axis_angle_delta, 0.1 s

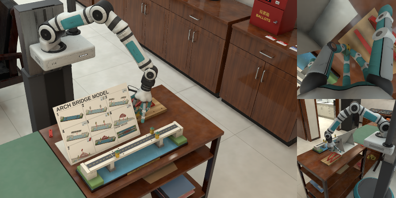R 552 265 68, -3 -27 -96, 10 96 -27, 14, tips 0 -13 146, 102 -33 139, 8 12 146, -9 14 146, -102 -33 138. Base. Camera 1838 -692 1310, -64 51 -58, 59 80 5

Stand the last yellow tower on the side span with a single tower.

position: -0.1 0.3 4.2; rotation: -0.73 0.69 0.02 0.1; gripper: 0.0; thumb: 0.0 1.0 -0.5; index: -0.3 0.1 0.2; middle: -0.5 -0.9 -0.5; ring: 0.5 -0.8 -0.5; little: 0.6 0.2 0.4
base: 0.0 0.0 0.0
